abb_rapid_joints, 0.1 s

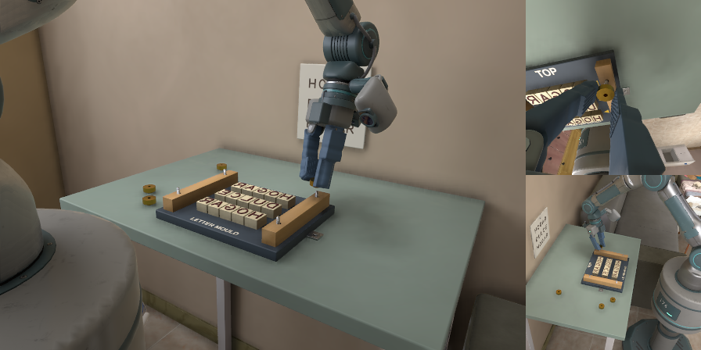R joints 62 42 92 -4 64 -165, 259 -471 80, -20 25 -95, -95 -28 13, 26. Torso joints 151. Base. Camera -348 -220 311, 92 -22 -32, -22 -97 2
MoveAbsJ [62.3,42.2,92.1,-4.2,63.8,-165.2], vmax, fine, tool0;
g_MoveTo 25.6;
Set_torso [150.7];
Set_base [0.0,0.0,0.0];

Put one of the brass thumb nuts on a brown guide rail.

MoveAbsJ [62.2,42.5,92.0,-4.5,63.7,-164.9], vmax, fine, tool0;
g_MoveTo 13.3;
Set_base [0.0,-0.1,0.0];
